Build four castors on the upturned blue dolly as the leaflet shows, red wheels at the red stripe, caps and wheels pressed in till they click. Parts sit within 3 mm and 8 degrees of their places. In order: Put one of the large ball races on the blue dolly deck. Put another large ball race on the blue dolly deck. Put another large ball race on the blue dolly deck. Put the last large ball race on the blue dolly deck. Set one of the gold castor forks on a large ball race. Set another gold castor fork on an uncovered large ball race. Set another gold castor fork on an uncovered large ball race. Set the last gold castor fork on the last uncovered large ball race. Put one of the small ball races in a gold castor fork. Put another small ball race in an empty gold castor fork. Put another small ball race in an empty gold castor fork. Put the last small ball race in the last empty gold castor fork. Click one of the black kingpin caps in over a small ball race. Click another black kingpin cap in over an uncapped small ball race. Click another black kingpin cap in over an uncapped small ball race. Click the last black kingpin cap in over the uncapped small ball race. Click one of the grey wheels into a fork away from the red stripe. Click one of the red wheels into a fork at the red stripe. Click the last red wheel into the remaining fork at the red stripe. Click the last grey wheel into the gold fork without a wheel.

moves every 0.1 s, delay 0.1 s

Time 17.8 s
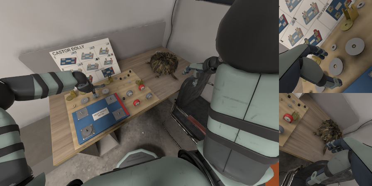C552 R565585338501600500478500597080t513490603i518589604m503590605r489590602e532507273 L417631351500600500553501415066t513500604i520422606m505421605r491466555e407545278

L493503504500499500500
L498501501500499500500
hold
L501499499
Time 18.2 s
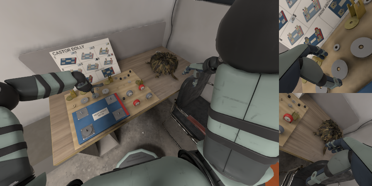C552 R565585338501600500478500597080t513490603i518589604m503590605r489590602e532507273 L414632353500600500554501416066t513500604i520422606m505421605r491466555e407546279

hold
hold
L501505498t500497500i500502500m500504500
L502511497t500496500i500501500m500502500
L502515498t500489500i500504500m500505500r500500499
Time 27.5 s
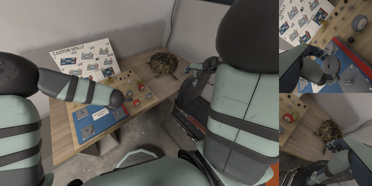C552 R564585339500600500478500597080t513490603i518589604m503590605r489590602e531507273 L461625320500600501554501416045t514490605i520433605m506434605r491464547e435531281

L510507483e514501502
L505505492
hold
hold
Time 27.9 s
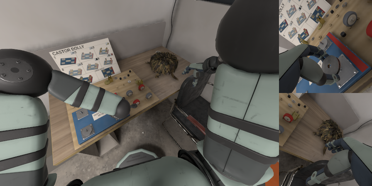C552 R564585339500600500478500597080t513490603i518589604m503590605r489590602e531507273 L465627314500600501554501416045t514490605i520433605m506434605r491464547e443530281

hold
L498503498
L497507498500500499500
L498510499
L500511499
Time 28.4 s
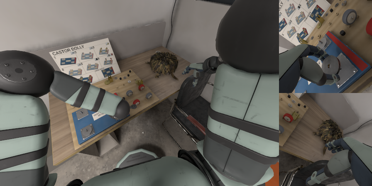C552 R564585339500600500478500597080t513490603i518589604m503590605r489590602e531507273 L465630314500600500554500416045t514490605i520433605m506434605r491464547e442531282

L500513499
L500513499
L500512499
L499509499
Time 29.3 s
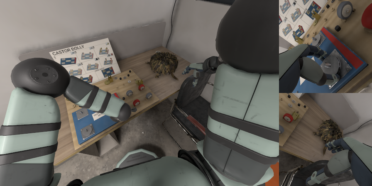C552 R564585339500600500478500597080t513490603i518589604m503590605r489590602e531507273 L465637314500600500554500416045t514490605i520433605m506434605r491464547e445537286

Lt500494500i500503500m500503500
L499500499500501500500t500501500i500499500m500499500
hold
Li500499500
Lt501500500i500499500m500498500
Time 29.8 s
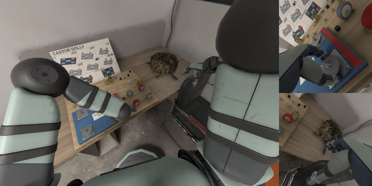C552 R564585339500600500478500597080t513490603i518589604m503590605r489590602e531507273 L465637314500600500553500415048t514493605i520432605m505433605r491464547e445537286

L500498499t500502500i500496500m500496500
L499490499t500506500i500492500m500491500r500501502
L496482500t499506500m500492500r500502505
L481483506500499500500t499503500m500495500r500502505
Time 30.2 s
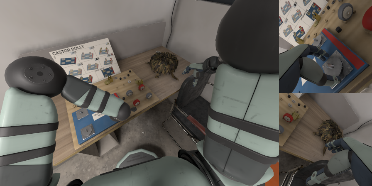C552 R564585339500600500478500597080t513490603i518589604m503590605r489590602e531507273 L465635314500600500553500415057t514496605i521426606m505427605r491465548e444535284

L464489514m500498500r500501505
L453496518t499502500i499497500m500497500r500500504
L449499519e449505490
L449500519
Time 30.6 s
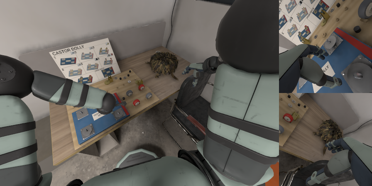C552 R564585339500600500478500597080t513490603i518589604m503590605r489590602e531507273 L446631322500600500554500416065t513500605i520422606m506422605r491466555e425532279

L449501520
L449501520
L449501520
L449500520
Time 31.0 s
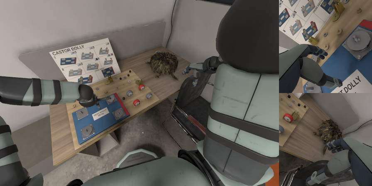C552 R565585339500600500478500597080t513490603i518589604m503590605r489590602e532507273 L427631330500600500554500416067t513500605i520421606m506421605r491466555e411535275

L450500519
L453500518
L458500516
L469500512e487511495
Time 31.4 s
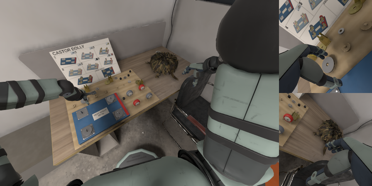C552 R565585339501600500478500597080t513490603i518589604m503590605r489590602e532507273 L404632339500600500554500416067t513500605i520421606m506421605r491466555e399540268

L479500508e491509498
L489499504e497504500
hold
hold
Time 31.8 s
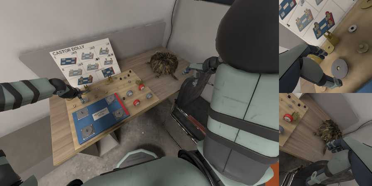C552 R565585339501600500478500597080t513490603i518589604m503590605r489590602e532507273 L398632342500600500554500416067t513500605i520421606m506421605r491466555e397542267

hold
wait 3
L502500500
hold
L501499499
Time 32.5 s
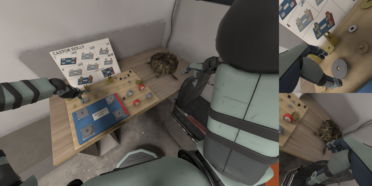C552 R565585339501600500478500597080t513490603i518589604m503590605r489590602e532507273 L398632342500600500554500416067t513500605i520421606m506421605r491466555e397542268

hold
hold
L501505499t500497500i500502500m500504500
L501511499t500498500i500501500m500502500
L501515499t500491501i500504501m500505500r500500499
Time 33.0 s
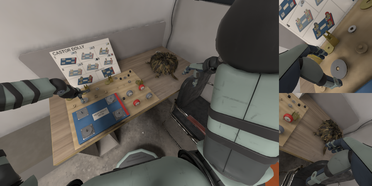C552 R565585339501600500478500597080t513490603i518589604m503590605r489590602e532507273 L398633342500600501554500416065t513500605i520422606m506422605r491466555e397543268

L500515499t500499500i500502500m500502500r500500501
L500514499t500497500i500505500m500505500
L501510499501501500500t500495499i500507499m500507500r500500501
L501506499t500491499i500509499m500510500
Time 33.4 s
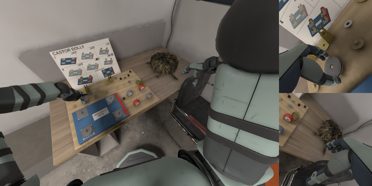C552 R565585339501600500478500597080t513490603i518589604m503590605r489590602e532507273 L398640342500600500554500416057t513495605i519426606m505426605r491466555e397546270

Lt500490500i500510500m500511500
Lt500499500i500501500m500501500
Lt501490499i500503500m500503499r500500499
Lt501481497i500506499m500507497r500500497
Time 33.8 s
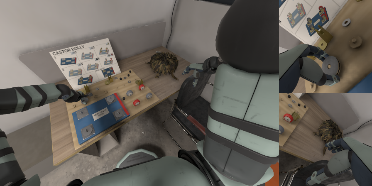C552 R565585339501600500478500597080t513490603i518589604m503590605r489590602e532507273 L398641342500600501554501416047t513492605i520432605m505432606r491466556e397547270

Lt501477496i499509499m500510497
Li499510499
L500498499t501477496i499512499m499512498r500500498
L500494499r500500498
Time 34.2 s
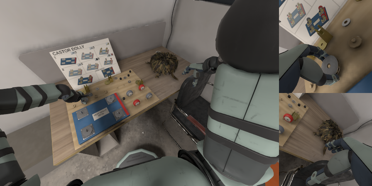C552 R565585339501600500478500597080t513490603i518589604m503590605r489590602e532507273 L398641342500600501554501416045t513490604i520432605m506432605r491466553e397547270

L500488498r500500498
L502481491
L505476481t502477496i499511498r500500498
L508475468
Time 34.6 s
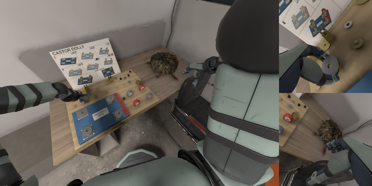C552 R565585338501600500478500597080t513490603i518589604m503590605r489590602e532507273 L399636339500600501554501416045t512490604i520433606m505433605r491466551e396544268

L511477458
L511482456r500499498e489486471
L510487460e490491475
L507495470499499500500e494496485
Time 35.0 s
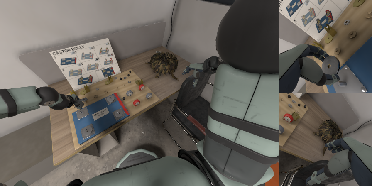C552 R565585339501600500478500597080t513490603i518589604m503590605r489590602e532507273 L403627321500600502553502415045t513490604i520433605m505433605r491465548e391535253

L505502481
L503503491m501511497r500499499
hold
hold
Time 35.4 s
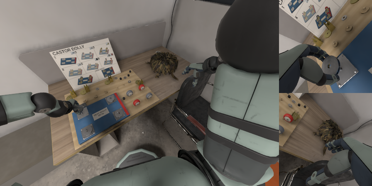C552 R565585339501600500478500597080t513490603i518589604m503590605r489590602e532507273 L405627316500600501554501416045t513490604i520433605m506433605r491464547e390535251

hold
L500502500
L500506500
L501510500
L501512499
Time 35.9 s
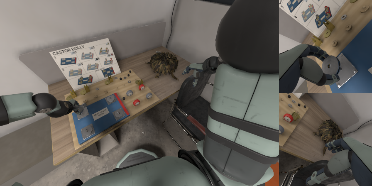C552 R565585339501600500478500597080t513490603i518589604m503590605r489590602e532507273 L405629316500600501554501416045t513490604i520433605m506433605r491464547e390536252

L500513499
L500512499
L500511499
L501509499
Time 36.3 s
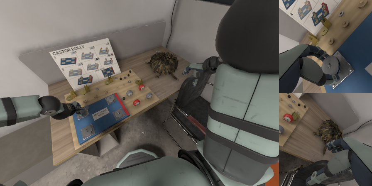C552 R565585339501600500478500597080t513490603i518589604m503590605r489590602e532507273 L405634316500600501554501416045t513490604i520433605m506433605r491464547e389539255

L501505499500501500500
hold
hold
Lt501482497i499508499m500508498
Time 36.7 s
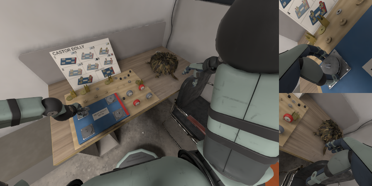C552 R565585339501600500478500597080t513490603i518589604m503590605r489590602e532507273 L405637316500600501553501415045t513490604i520433605m506433605r491464547e389540256

Lt500494500i499503500m500503500
Lt500501500i500499500m500500501
Lm500499500
Li500499500
L500498499t500500499i500499500m500499500
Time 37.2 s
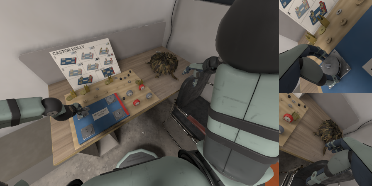C552 R565585339501600500478500597080t513490603i518589604m503590605r489590602e532507273 L405637316500600501553501415049t513493605i520431605m506432605r491464547e389540256

L500489500t500502500i500497500m500497500
L498480502t500506500i500494500m500493500r500501502
L489477514i500494500r500502505
L477480528500499500500t500498500i500501500m500501500r500502505
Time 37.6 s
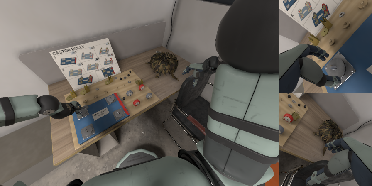C552 R565585339501600500478500597080t513490603i518589604m503590605r489590602e532507273 L404632317500600501553501415057t513496604i520427605m506427605r491465548e389538254

L469487538t500495500r500501505
L465493542500499500500r500500504
L464497543
L465498542r500500502e507516524
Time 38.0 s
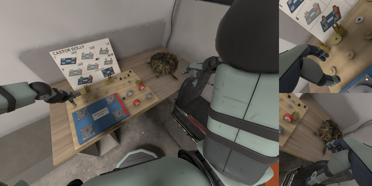C552 R565585339501600500478500597080t513490603i518589604m503590605r489590602e532507273 L390627334501600500555500416051t513493604i520429605m506429605r491466554e391539256

L467498540501499501500e508518525
L470497536
L477498527
L485498518
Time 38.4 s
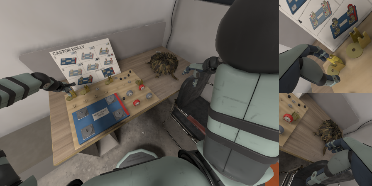C552 R565585339501600500478500597080t513490603i518589604m503590605r489590602e532507273 L376627350500600500556500417051t513492604i520429605m506430605r491466555e394545266

L493498509
hold
hold
hold
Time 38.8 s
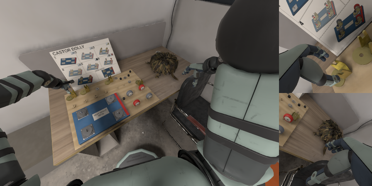C552 R565585338501600500478500597080t513490603i518589604m503590605r489590602e532507273 L373627354500600501556500417051t513492604i520429605m506430605r491466555e396548270

L501501499t500498500i500502500m500502500
L501505498500501500500i500501500m499501500
L501509498t500490500i499505500m499505499r500500499
L501512499t500499500i500501500m500502500r501500500
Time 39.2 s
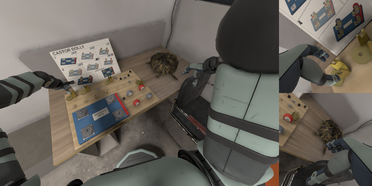C552 R565585339501600500478500597080t513490603i518589604m503590605r489590602e532507273 L373629354500600501555500416045t513489604i520431605m505432605r491466555e396549270

L501515499t500496500i500503500m500503500
L501516499t499500500r500500501
L500513499t500495500i500505500m500504500
L500510499t500493500i500508500m500507500
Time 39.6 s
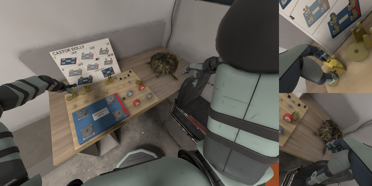C552 R565585338501600500478500597080t513490603i518589604m503590605r489590602e532507273 L373636354500600501555500416039t513486605i520434605m505435605r492466556e396553272

L501505499t500490500i500510500m500510500
Lt500501500i500511500m500511500
Lt500494499i499502499m500502499r500500499
Lt502480495i499506498m500506497r500500498
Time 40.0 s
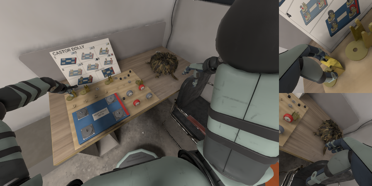C552 R565585338501600500478500597080t513490603i518589604m503590605r489590602e532507273 L373637354500600501555501417032t512486605i521442606m505441606r492466556e396554272

Lt504467489i498509496m499509495r500500497
Lt504467488i498513496m499512495
Lt503468488i498516495m499515494r500500498
L500498499m500516494r500500498
